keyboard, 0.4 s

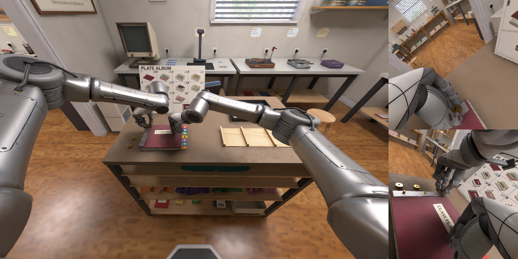R -108 473 496, -19 98 0, -63 -12 76, 0, tips 22 47 87, 19 49 134, 7 47 80, -11 44 72. L -262 463 549, 0 100 0, 100 0 -8, 12, tips 16 -33 135, 26 -61 135, 7 -62 136, -11 -44 63. Base. Head 0 42. Camera 516, 0 67 74, 100 0 0

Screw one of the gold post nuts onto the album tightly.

R> index -1 2 0 L> e48 x12 thumb -1 -4 -2 index 0 2 -1 middle -1 1 -1 ring 0 -1 -1
